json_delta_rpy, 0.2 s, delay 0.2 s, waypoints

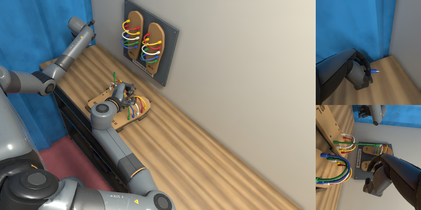R 536 23 157, 86 -14 -49, 32 90 31, 8, tips 17 29 107, 26 64 109, 6 44 75, -13 41 67. L 590 590 56, 35 -9 -93, 17 -97 16, 0, tips 18 -37 108, 24 -51 109, 6 -45 63, -14 -42 56. Base. Camera 166 -424 779, 51 42 -75, 75 -65 15

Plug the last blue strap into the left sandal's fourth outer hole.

{"right": {"position": {"x": -18.8, "y": 42.6, "z": 30.0}, "rotation": {"roll": -0.3, "pitch": -0.9, "yaw": 7.8}, "thumb": {"thumb_x": -0.1, "thumb_y": -1.0, "thumb_z": 0.2}, "index": {"index_x": -0.2, "index_y": 0.0, "index_z": 0.0}, "middle": {"middle_x": 0.0, "middle_y": 0.0, "middle_z": -0.1}, "ring": {"ring_x": -0.2, "ring_y": -0.5, "ring_z": 0.0}}, "left": {"position": {"x": 10.7, "y": -48.8, "z": 80.0}, "rotation": {"roll": 0.3, "pitch": -7.1, "yaw": -30.4}, "grip": 0.01, "thumb": {"thumb_x": 3.0, "thumb_y": -19.0, "thumb_z": -10.0}, "index": {"index_x": -1.0, "index_y": 16.0, "index_z": -12.0}, "middle": {"middle_x": 0.0, "middle_y": -0.1, "middle_z": 0.0}, "ring": {"ring_x": 0.1, "ring_y": 0.1, "ring_z": -0.2}}, "base": {"forward": 0.0, "left": 0.0, "turn_left": 0.1}}
